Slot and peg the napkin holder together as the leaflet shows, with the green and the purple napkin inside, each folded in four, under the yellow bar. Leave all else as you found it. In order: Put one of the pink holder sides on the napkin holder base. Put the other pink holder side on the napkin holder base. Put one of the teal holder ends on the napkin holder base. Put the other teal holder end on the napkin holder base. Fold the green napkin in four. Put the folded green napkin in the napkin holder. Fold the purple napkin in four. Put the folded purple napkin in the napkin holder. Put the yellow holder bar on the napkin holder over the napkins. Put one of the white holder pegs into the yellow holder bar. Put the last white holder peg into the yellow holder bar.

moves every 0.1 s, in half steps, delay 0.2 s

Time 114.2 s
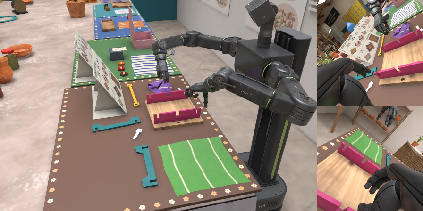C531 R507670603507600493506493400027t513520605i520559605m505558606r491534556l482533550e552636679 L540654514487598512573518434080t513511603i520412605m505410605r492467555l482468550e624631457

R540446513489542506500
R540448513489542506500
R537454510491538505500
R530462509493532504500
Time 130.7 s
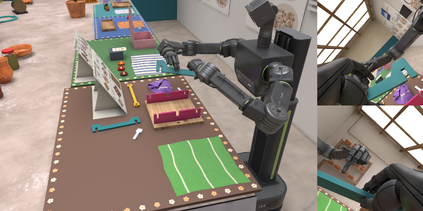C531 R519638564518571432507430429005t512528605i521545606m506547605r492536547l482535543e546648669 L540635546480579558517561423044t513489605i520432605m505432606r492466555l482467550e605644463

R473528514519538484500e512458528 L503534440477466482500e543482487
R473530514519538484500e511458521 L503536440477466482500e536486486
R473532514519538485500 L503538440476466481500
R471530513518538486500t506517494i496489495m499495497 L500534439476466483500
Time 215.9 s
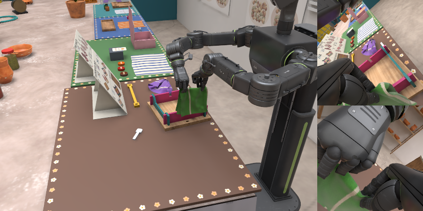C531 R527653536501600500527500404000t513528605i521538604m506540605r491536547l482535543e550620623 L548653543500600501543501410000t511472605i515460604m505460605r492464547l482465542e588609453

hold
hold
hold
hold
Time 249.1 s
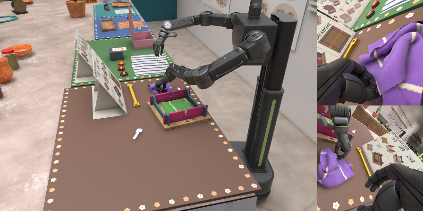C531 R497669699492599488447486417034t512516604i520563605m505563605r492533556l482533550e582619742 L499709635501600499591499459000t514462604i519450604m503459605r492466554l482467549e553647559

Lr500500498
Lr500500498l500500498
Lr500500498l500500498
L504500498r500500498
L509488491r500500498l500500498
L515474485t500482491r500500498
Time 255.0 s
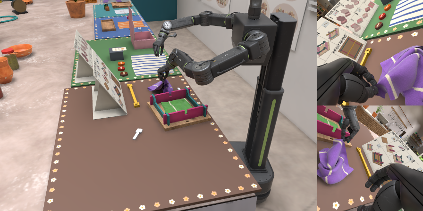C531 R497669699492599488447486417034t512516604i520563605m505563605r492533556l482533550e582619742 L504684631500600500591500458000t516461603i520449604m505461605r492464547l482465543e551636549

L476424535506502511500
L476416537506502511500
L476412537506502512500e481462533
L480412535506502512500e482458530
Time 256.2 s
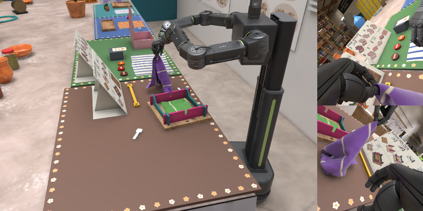C531 R497669699492599488447486417034t512516604i520563605m505563605r492533556l482533550e582619742 L493646647483598509587519455000t516461603i520449605m505461605r492464547l482465543e544620561

L504498498501500502500
hold
hold
hold
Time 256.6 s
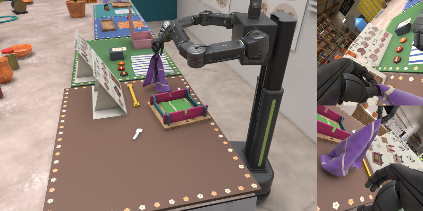C531 R497669699492599488447486417034t512516604i520563605m505563605r492533556l482533550e582619742 L493644648482598509587520455000t516461603i520449605m505461605r492464547l482465543e544620561

hold
hold
hold
hold
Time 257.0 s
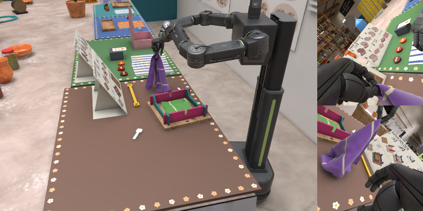C531 R497669699492599488447486417034t512516604i520563605m505563605r492533556l482533550e582619742 L493644648482598510587521455000t516461603i520449605m505461605r492464547l482465543e544620561

hold
hold
hold
hold
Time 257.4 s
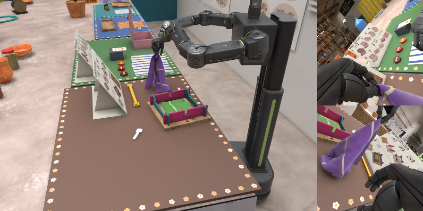C531 R497669699492599488447486417034t512516604i520563605m505563605r492533556l482533550e582619742 L493644648482598510587521455000t516461603i520449605m505461605r492464547l482465543e544620561

hold
hold
hold
hold
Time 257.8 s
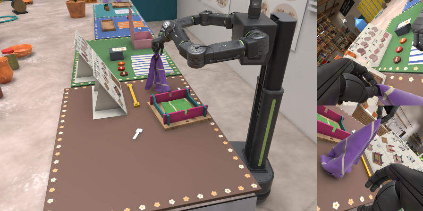C531 R497669699492599488447486417034t512516604i520563605m505563605r492533556l482533550e582619742 L493644648482598510587521455000t516461603i520449605m505461605r492464547l482465543e544620561

hold
hold
hold
hold
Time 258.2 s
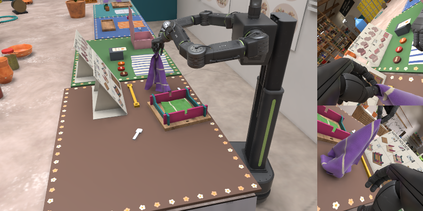C531 R497669699492599488447486417034t512516604i520563605m505563605r492533556l482533550e582619742 L493644648482598510587521455000t516461603i520449605m505461605r492464547l482465543e544620561

hold
hold
hold
hold
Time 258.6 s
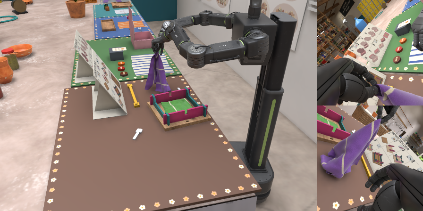C531 R497669699492599488447486417034t512516604i520563605m505563605r492533556l482533550e582619742 L493644648482598510587521455000t516461603i520449605m505461605r492464547l482465543e544620561

L503500496
L511516486499502498500
L520532474498504496500
L527546461498506496500
L527550452497508495500
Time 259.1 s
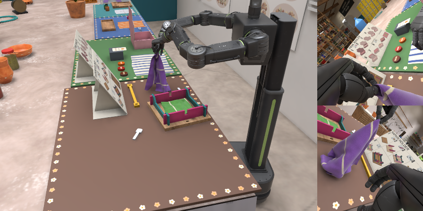C531 R497669699492599488447486417034t512516604i520563605m505563605r492533556l482533550e582619742 L494647646483598509586520454000t516461603i520449605m505461605r492464547l482465543e545621559

L530552449497510495500
L529550447496510493500
L529550447496510493500
L528548445496510493500e522512446
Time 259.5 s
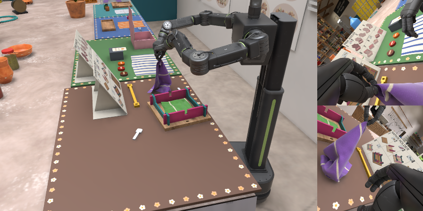C531 R497669699492599488447486417034t512516604i520563605m505563605r492533556l482533550e582619742 L498655639485599509585517450000t516461603i520449605m505461605r492464547l482465543e547625553

L528550445496510493500
L527548443496510493500
L527548443495508494500
L527548443495508494500
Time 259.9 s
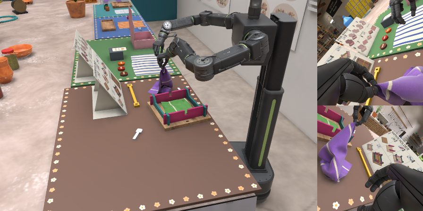C531 R497669699492599488447486417034t512516604i520563605m505563605r492533556l482533550e582619742 L503664630490599507582513444000t516461603i520449605m505461605r492464547l482465543e551628543

L525544449496506493500
L522538455497506495500
L514524470498504496500
hold
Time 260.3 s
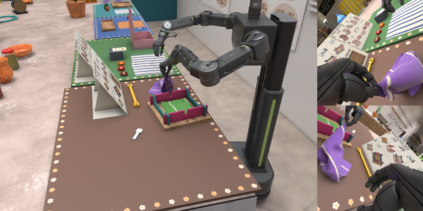C531 R497669699492599488447486417034t512516604i520563605m505563605r492533556l482533550e582619742 L507672621494600505580508441000t516461603i520449605m505461605r492464547l482465543e556631534

hold
hold
hold
hold
hold
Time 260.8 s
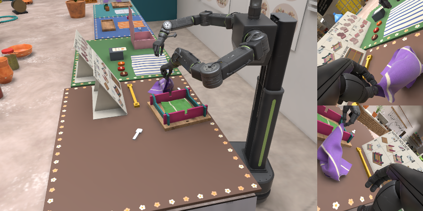C531 R497669699492599488447486417034t512516604i520563605m505563605r492533556l482533550e582619742 L508674618495600504579507439000t516461603i520449605m505461605r492464547l482465543e558631531

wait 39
R497506477502498499500t500501500i500499500m500499500
R491516453504496498500
R483528423505494497500e452504464
R478536406505494497500e442506453
R474540394505494497500
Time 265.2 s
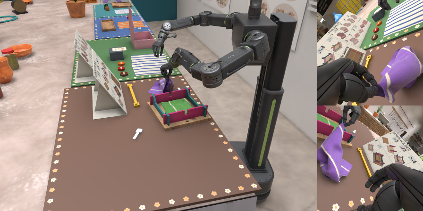C531 R496670696493599489447487416033t513517604i520562605m505562605r492533556l482533550e580620741 L508674618495600504579507439000t516461603i520449605m505461605r492464547l482465543e558631531

R474542389507494496500
R474540389508494498500
R476540389508494498500
R476542389508494498500e437516413
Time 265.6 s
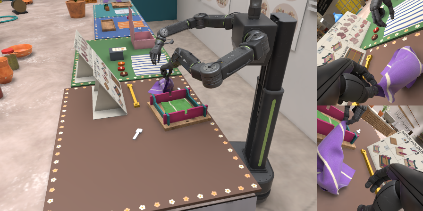C531 R491677679496600492450491414032t513517604i520562605m505562605r492533556l482533550e570621732 L508674618495600504579507439000t516461603i520449605m505461605r492464547l482465543e558631532

R474542389505494497500e442518406
R476544393505494497500e446522400
R477548399505494497500e455530395
R483554419506494499500e466532405
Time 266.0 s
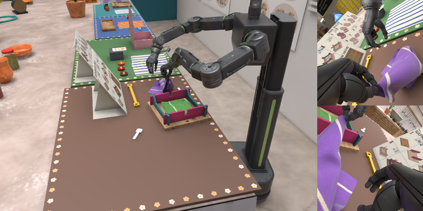C531 R487685660498600496454496411032t513517604i520562605m505562605r492533556l482533550e559624718 L508674618495600504579507439000t516461603i520449605m505461605r492464547l482465543e558631532

R488558443
R495558469
R500552487
R503534496
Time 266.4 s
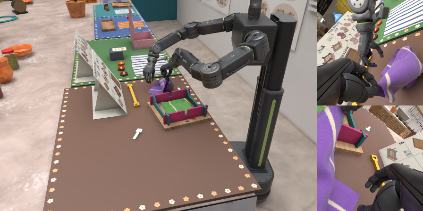C531 R483695644500600500457500410032t513517604i520562605m505562605r492533556l482533550e553631700 L508674618495600504579507439000t516461603i520449605m505461605r492464547l482465543e558631531

hold
R503502501
hold
hold
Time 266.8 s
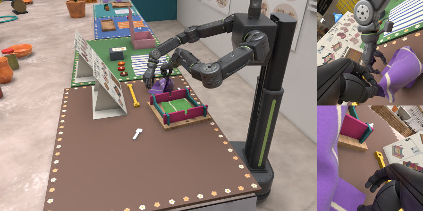C531 R482701643500600500457500410032t513517604i520562605m505562605r492533556l482533550e553634697 L508674618495600504579507439000t516461603i520449605m505461605r492464547l482465543e558631531

hold
hold
R504498503
hold
R504498503
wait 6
R503498501
hold
hold
R503514501
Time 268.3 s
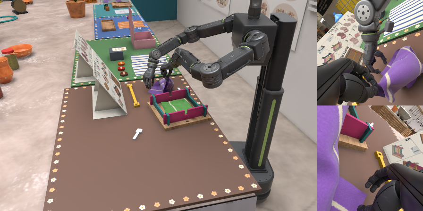C531 R482701643500600500457500410032t513517604i520562605m505562605r492533556l482533550e553634698 L508674618495600505579507439000t516461603i520449605m505461605r492464547l482465543e558631531

R503532501
R504540500
R504536500
R504522500
hold
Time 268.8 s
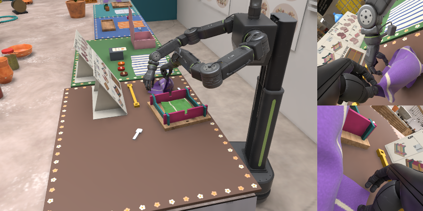C531 R482706643500600500457500410032t513517604i520562605m505562605r492533556l482533550e554638695 L508674618495600504579507439000t516461603i520449605m505461605r492464547l482465543e558631531

R503502501
hold
hold
hold
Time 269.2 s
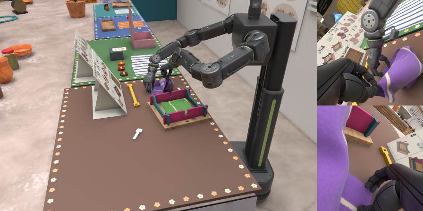C531 R483708643500600500457499410032t513517604i520562605m505562605r492533556l482533550e554638694 L508674618495600504579507439000t516461603i520449605m505461605r492464547l482465543e558631531

R503502501502500499500i501500500
hold
hold
Rt500502500i500497500m500498500
Rt500505500i500495500m500495500
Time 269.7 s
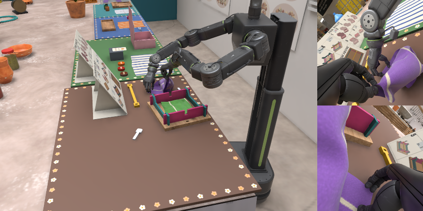C531 R482708643500600500457500410032t513517604i520561605m505562605r492533556l482533550e554638693 L508674618495600505579507439000t516461603i520449605m505461605r492464547l482465543e558631531

R505504502
Rt500504500i500495500m500495500
R504504503t500504500i500495500m500495500
Rt500504500i500495500m500495500
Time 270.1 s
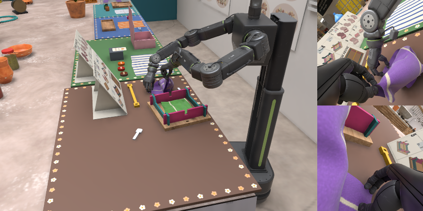C531 R482708643500600500457500410024t513521604i520558605m505557605r492533556l482533550e554638693 L508674618495600505579507439000t516461603i520449605m505461605r492464547l482465543e558631531

Rt500504500i500494500m500495500
Rt500504500i500494500m500495500
Rt500504500i499494500m500495500
Rt500504500i499493499m500495500
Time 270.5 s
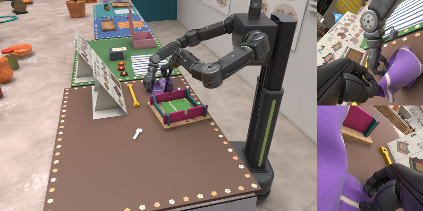C531 R482708643500600500457500410015t513525604i520554606m505551605r492533556l482533550e554638693 L508674618495600505579507439000t516461603i520449605m505461605r492464547l482465543e558631531

R505504504t500505500i499493499m500495500
Rt500505500i500493499m500495500
Rt500505500i500495500m500495500
Rt500505500i500495500m500495500
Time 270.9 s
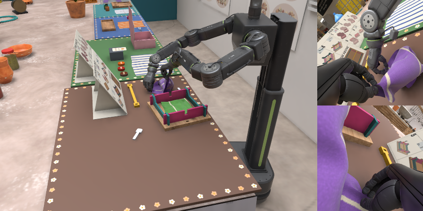C531 R482708643500600500457500410004t513529605i520546605m505545605r492533556l482533550e554639693 L508674618495600505579507439000t516461603i520449605m505461605r492464547l482465543e558631531

R503502501t500506500i500495500m500495500
Rm500497500
Rt500513496i498494498m499494497r500500499l500500499
Rt501522491i496490496m499490494r500500497l500500498
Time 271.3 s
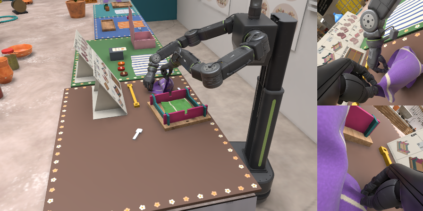C531 R482708643500600500457500410000t513531606i521542605m506541606r492533556l482533550e554638693 L508674618495600505579507439000t516461603i520449605m505461605r492464547l482465543e558631532

Rt502528487i495487494m498487492
Rl501500498
Rr500500498l501500498
Ri495489495r500500498
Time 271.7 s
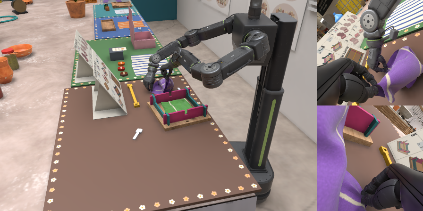C531 R482708643500600500457500410000t514534605i522541605m505539605r492533553l482533548e554638693 L508674618495600504579507439000t516461603i520449605m505461605r492464547l482465543e558631532

Rr500500498l500500498
Rr500500498l500500498
Ri498486494r500500498
Rt502526488r500500498l500500498
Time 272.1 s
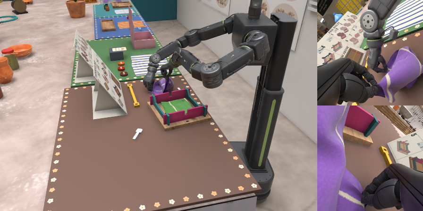C531 R482708643500600500457500410000t514534605i517543606m505539605r492533551l482533546e554638693 L508674618495600505579507439000t516461603i520449605m505461605r492464547l482465543e558631532

Rr500501498
Rl500501499
Ri494489495l500501499
Rr500501499
Rl500501499
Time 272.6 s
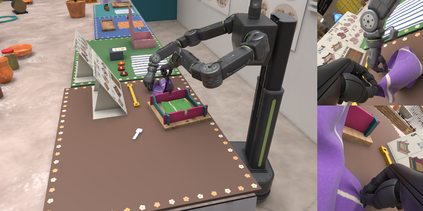C531 R482708643500600500457500410000t514533605i522540605m505539605r492534548l482534543e554638693 L508674618495600505579507439000t516461603i520449605m505461605r492464547l482465543e558631531

R506500499
R511488494r499501499
R513474491
R513456491
R512448492r500501500
R507448496
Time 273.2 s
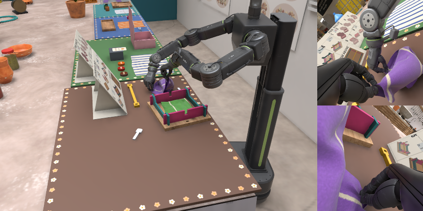C531 R483707643500600500457500410000t515533605i522540605m505539605r491535547l482535543e554637695 L508674618495600505579507439000t516461603i520449604m505461605r492464547l482465543e558631531

R505456497
R503470501
hold
hold
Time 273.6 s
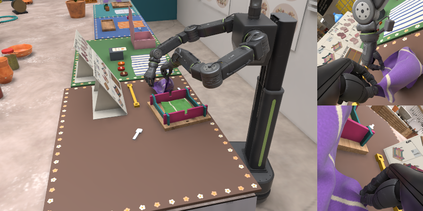C531 R484698641500600500457500410000t515533605i522540605m505539605r491536547l482535543e553632700 L508674618495600505579507439000t516461603i520449605m505461605r492464547l482465543e558631531

hold
hold
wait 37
R498474510499504503500 L495478503501500502500
R490446521496508505500 L484458504502500504500
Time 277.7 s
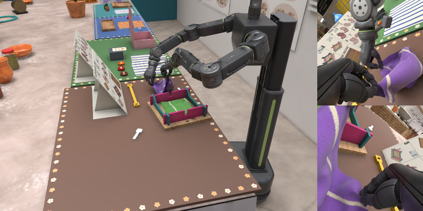C531 R484697642500600500457500410000t515533605i522540605m505539605r491536547l482535543e553631700 L508674618495600505579507439000t516461603i520449604m505461605r492464547l482465543e558631531

R484412533494514505500e502452539 L473432505503502505500
R480394540492516506500e504442543 L467418506505502506500
R477382546492518506500 L463408508505502506500
R476380549490520507500 L461406507506500508500
